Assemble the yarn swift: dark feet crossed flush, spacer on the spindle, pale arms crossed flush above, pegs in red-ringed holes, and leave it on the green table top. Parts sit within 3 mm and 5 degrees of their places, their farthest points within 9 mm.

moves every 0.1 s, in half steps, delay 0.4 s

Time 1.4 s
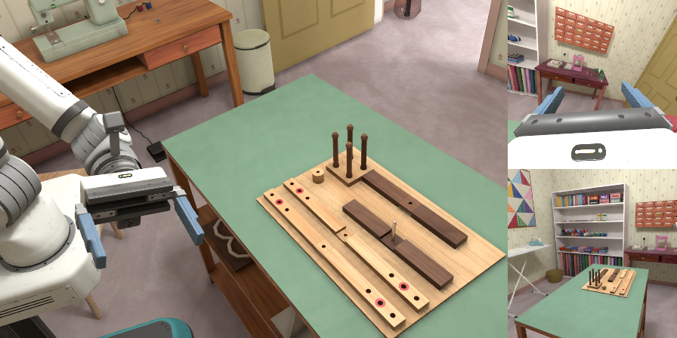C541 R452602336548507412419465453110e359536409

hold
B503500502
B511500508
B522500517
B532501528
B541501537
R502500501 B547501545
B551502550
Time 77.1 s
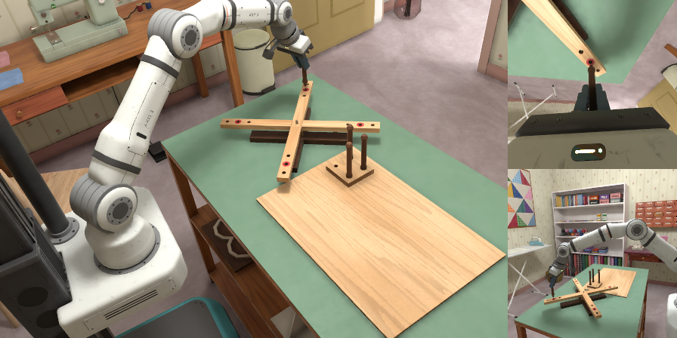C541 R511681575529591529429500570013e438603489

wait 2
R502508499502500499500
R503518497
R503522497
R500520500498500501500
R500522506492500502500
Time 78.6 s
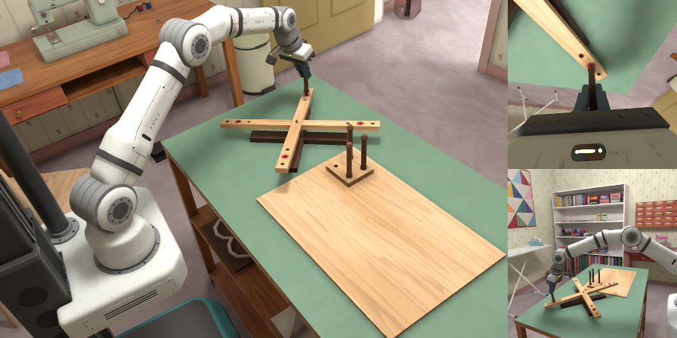C541 R512691577527594519429506570013e441612495

R498540494
R498544494497500503500
R500548494
R500546494
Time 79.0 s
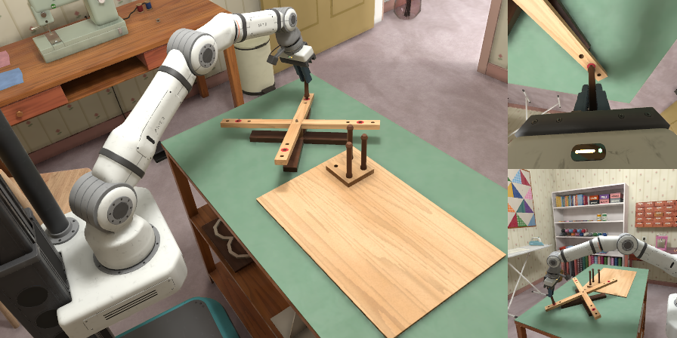C541 R512695578525596511429511569013e443620499

R501536496
R499526496499500502500
R499514498501500502500
R499502498505500503500
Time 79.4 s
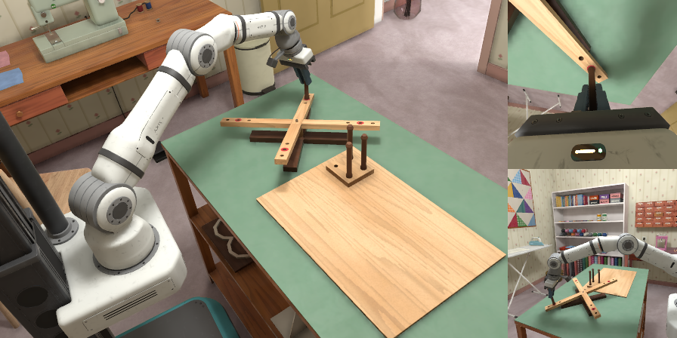C541 R512697577526596511429512569013e443620499

R499490496509500502500
R500478492514500498500
R497470490517500495500
R497470490519500494500
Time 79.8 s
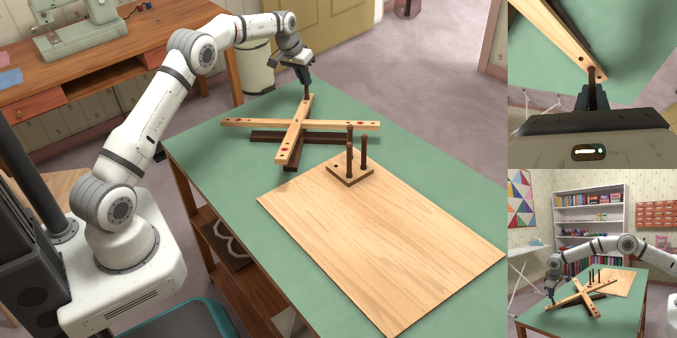C541 R512697577526596511429511569013e442620499

R498470492518500497500
R498476494514500498500
R498482494510500497500
R499490496506500498500
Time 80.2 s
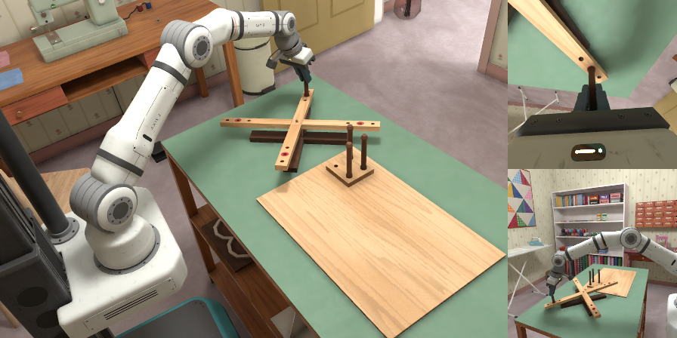C541 R512693576528594521429505570013e441613495

hold
hold
hold
hold
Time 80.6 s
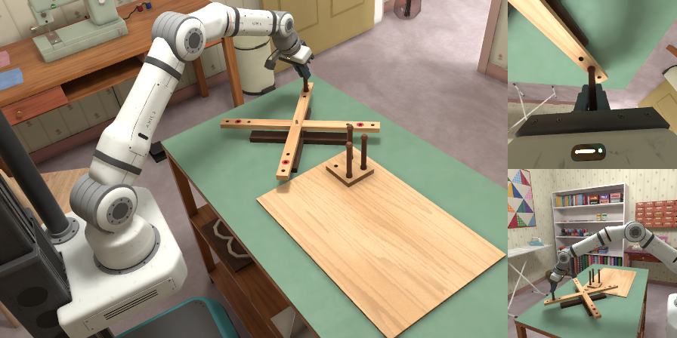C541 R511689575530591529429501570013e439605490

R500498500500500500521
hold
hold
hold
hold
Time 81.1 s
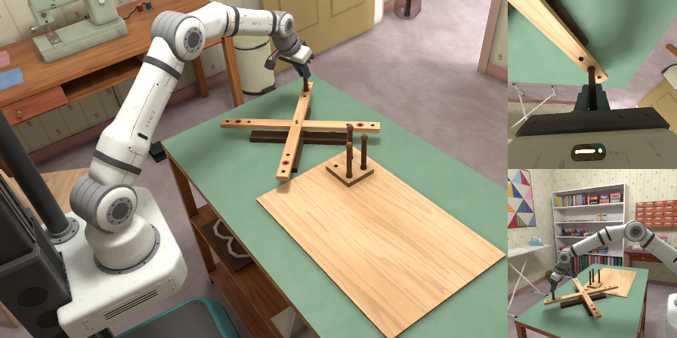C541 R512688575529591530429500570013e439605489

hold
hold
hold
R494484495
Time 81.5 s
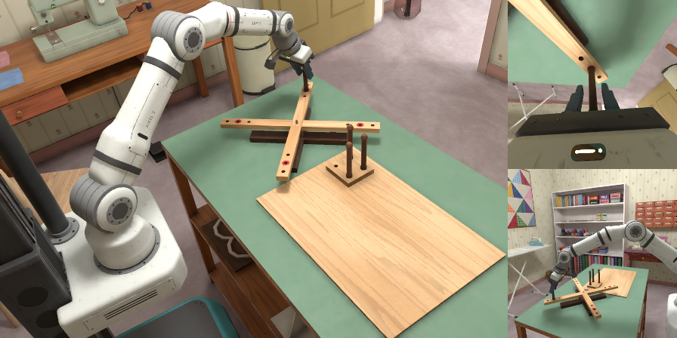C541 R512688575529591530429500570034e439605489

R489466484
R487448462
R490446438500502500500
R502456412500504500500
R511470395500506500500
R517482385500508500500
R519488384498508501500
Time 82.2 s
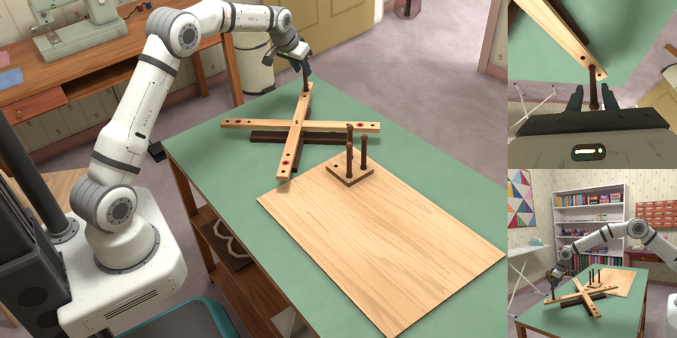C541 R510683572529591530429500570034e437600486

R519492384498508501500
R522494383498508501500
R522496383500506500500
R523498385500506500500
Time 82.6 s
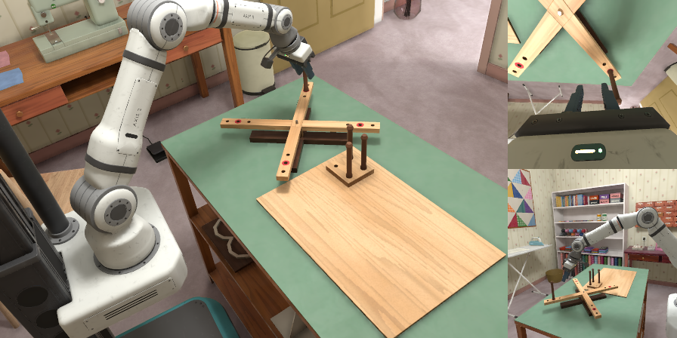C541 R512676552531591529432500573034e433588473

R523502385498508501500
R523502385498508501500
R523504385498508501500
R525506385500508500500
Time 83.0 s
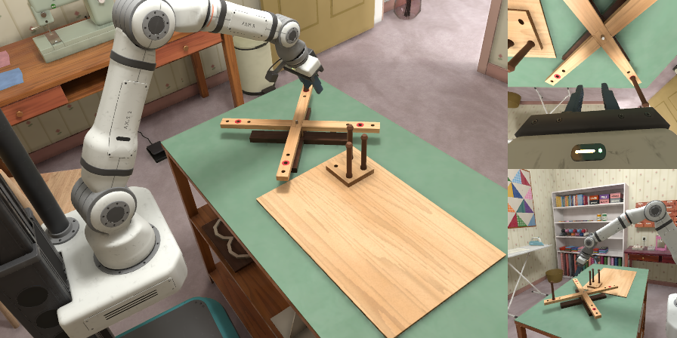C541 R516675529532591527435500576034e431581461

R527512386500508500500
R528516388500506500500
R524522397498506501500
R524526412498506501500
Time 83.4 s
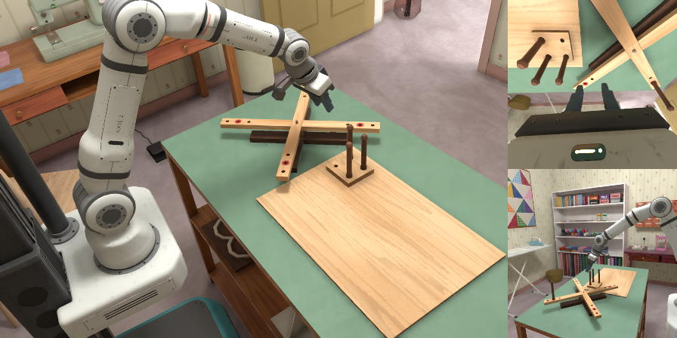C541 R520675505533591525439500579034e430577451

R518530441
R513528467
R507518488
R503506497
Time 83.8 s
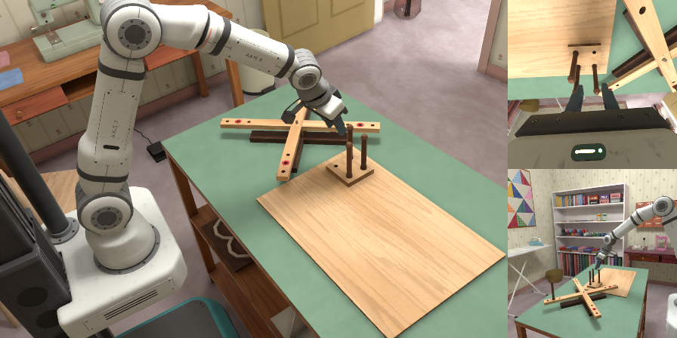C541 R526678483534591524443500582034e431576443

hold
hold
hold
R502512501
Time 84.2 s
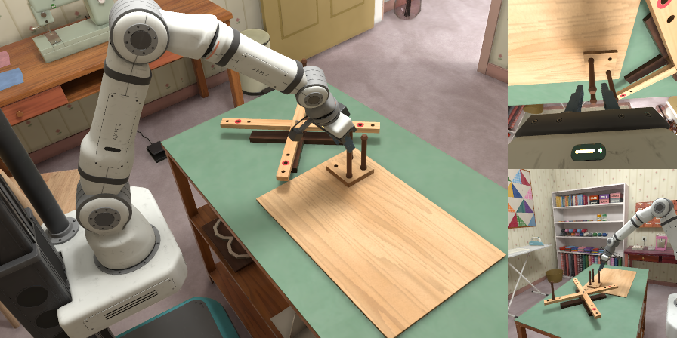C541 R529683475534591523444500583034e435578441

R505526503
R508542506
R510546507
R510546507
R510540507
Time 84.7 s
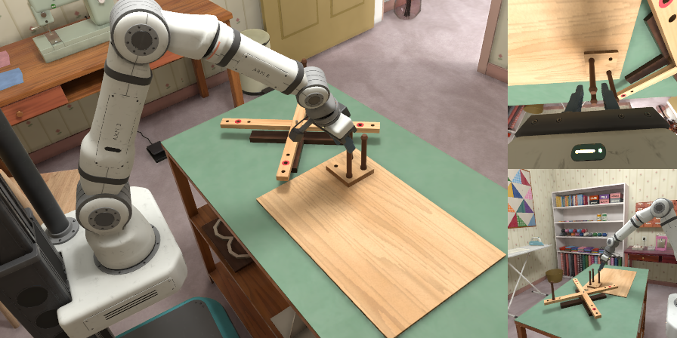C541 R529684475534591523444500583034e435578441

R508532506
R507524504
R505514503
hold
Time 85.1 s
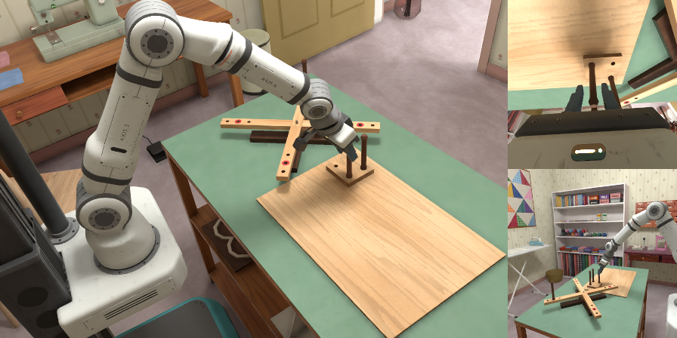C541 R531693476534591523444500583034e441582443

hold
hold
R500500500500500500466
hold
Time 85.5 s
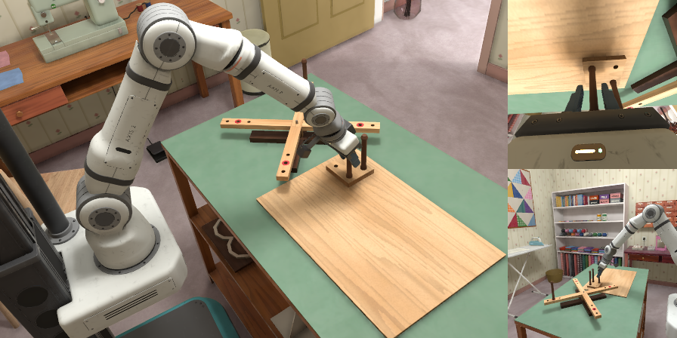C541 R533698477534591523444500583034e445584444

hold
hold
hold
hold
hold
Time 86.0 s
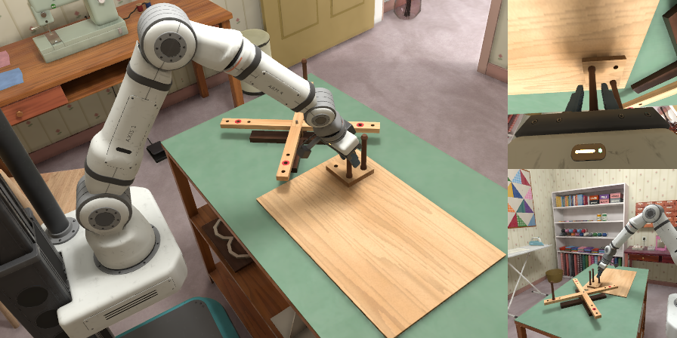C541 R533698477534591523444500583029e445584444

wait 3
R500484500
R498470501
R494456502500498500500
R486452502500494500500
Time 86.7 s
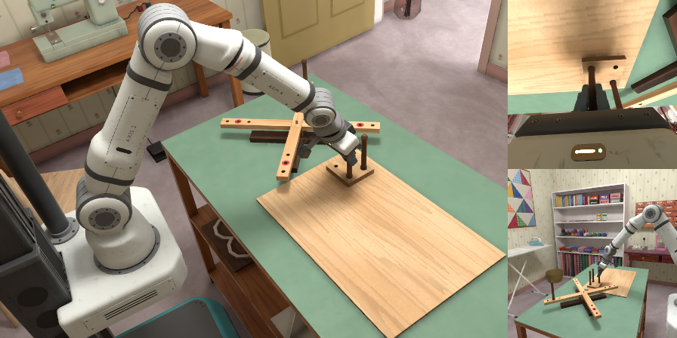C541 R533698477534591523444500583013e445584444

R462448507500484500500
R435446513500476500500
R412450519500470500500
R398458521501466502500
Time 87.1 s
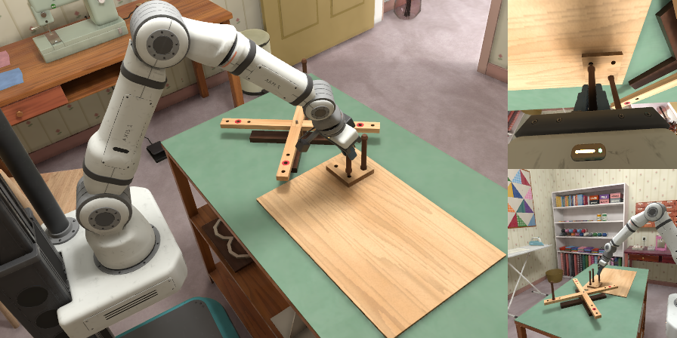C541 R532692477534591523443500582013e442582443

R392468521501464502500
R390474522501466502500
R398488521500470500500
R411500517500476500500
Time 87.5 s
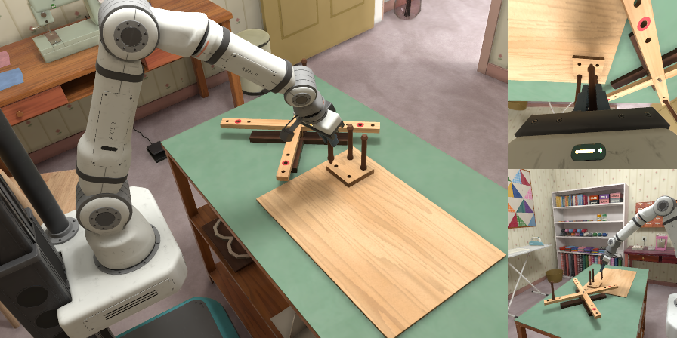C541 R518682480530591529430500572013e431576441

R443516510
R472524504501496502500
R494520502
R500508500
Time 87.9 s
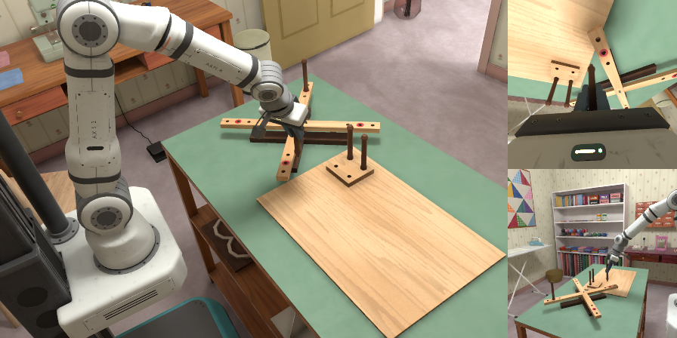C541 R497678484523591535416501555013e415570438

hold
hold
R500500500
hold
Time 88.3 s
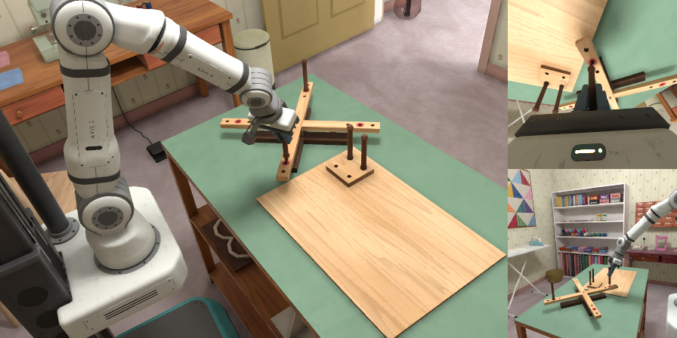C541 R492682485521591536414500552013e413569437

hold
R497508503498500501500
R495518504
R497522503500500500500
R499522498504500499500
R498524494510500497500
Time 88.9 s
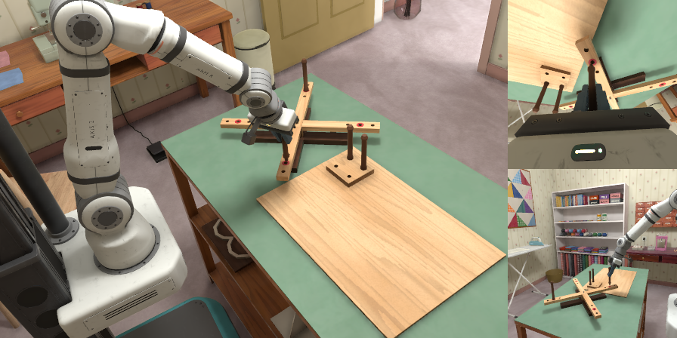C541 R492682485521591536414500552013e413569437

R497528490516500497500
R497530488520500496500
R497532488517500495500
R498532492513500496500
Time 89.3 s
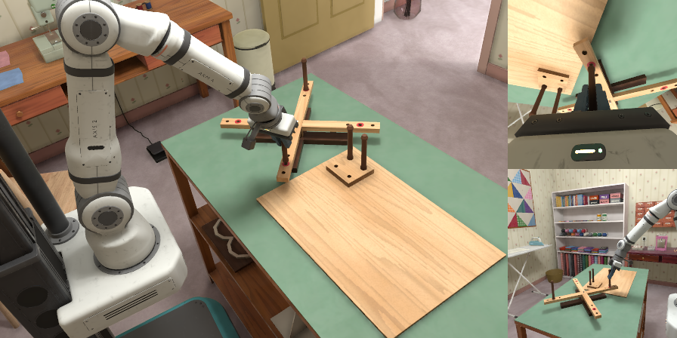C541 R491686486521591537414499551013e415570438

R499534496510500497500
R500532500
R501532502
R502536506
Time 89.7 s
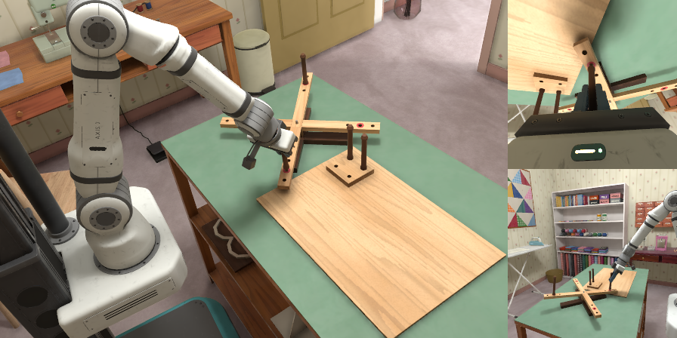C541 R490692484524584548414496551013e419571438

R502538508
R502532506
hold
R501518504
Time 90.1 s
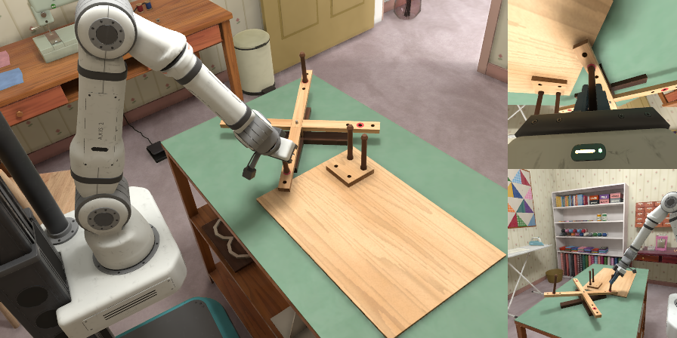C541 R490695483526581552414494551013e423572438

R501504502493500504500
R501490504488500503500
R500476506485500504500
R500468508482498503500
